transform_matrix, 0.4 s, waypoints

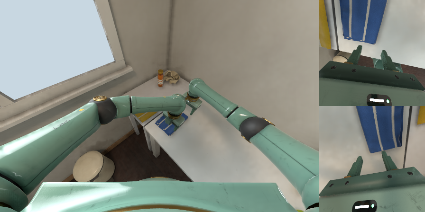R 528 -184 114, 1 1 -100, 73 69 1, 56. L 417 -70 113, 1 3 -100, -73 -68 -3, 56. Base. Head 0 52. Camera 119 0 681, 62 0 -79, 0 -100 0
right matrix: -0.686 0.728 0.007 0.528 0.728 0.686 0.014 -0.184 0.005 0.015 -1.000 0.114; gripper: 0.056
left matrix: 0.684 -0.730 0.015 0.417 -0.730 -0.683 0.026 -0.070 -0.009 -0.028 -1.000 0.113; gripper: 0.056
base: 0.000 0.000 0.000
head: 0.001 0.908

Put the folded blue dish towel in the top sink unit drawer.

right matrix: -0.685 0.727 0.045 0.535 0.728 0.684 0.043 -0.192 0.001 0.062 -0.998 0.026
left matrix: 0.678 -0.733 0.047 0.425 -0.735 -0.677 0.043 -0.080 0.001 -0.064 -0.998 0.026
